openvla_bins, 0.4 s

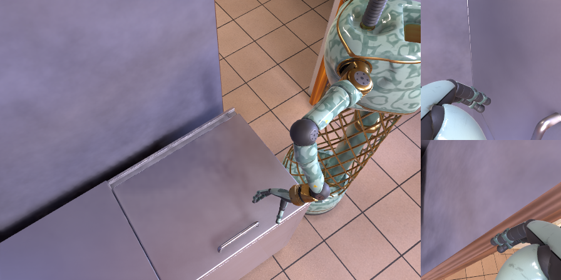R 188 -436 958, 8 47 88, -97 -15 16, 81, tips 13 -10 103, 18 89 104, 3 90 105. L 187 232 1141, -47 80 37, 64 60 -48, 81, tips 13 10 103, 18 -89 104, 4 -90 105. Camera 2104, -8 -47 -88

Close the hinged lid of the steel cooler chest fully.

128 128 128 128 128 128 255 128 128 128 128 128 128 128 128 128 133 119 119 128 128 128 255 128 128 128 128 128 128 128 128 128
